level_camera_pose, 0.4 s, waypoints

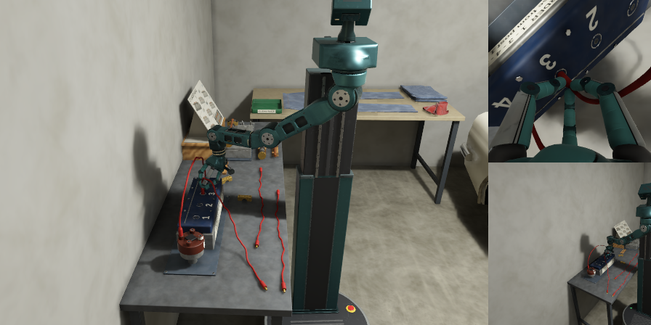R -191 903 1593, -50 81 -30, -76 -58 -29, 8, tips 0 -16 153, 9 5 149, -9 5 149. Base. Camera 1069, 0 44 90, 100 1 0
R452726648450581470424442471008t500500500i500500500m500500500 B500500500

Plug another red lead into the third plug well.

R453724648451581470423443471006t500500499i483490488m517490488
